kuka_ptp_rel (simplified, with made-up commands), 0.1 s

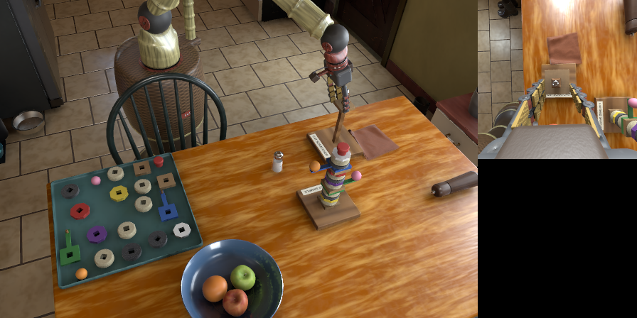R joints -18 34 18 64 18 56 -63, 736 305 223, 7 29 -95, 95 -31 -3, 55. Torso joints 163. Base. Camera 1381 -679 1130, -53 43 -73, 63 78 1

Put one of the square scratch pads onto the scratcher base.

PTP_REL {A1 0.00, A2 0.81, A3 0.83, A4 0.11, A5 0.43, A6 -1.66, A7 -0.71}
GRIP(45.7)
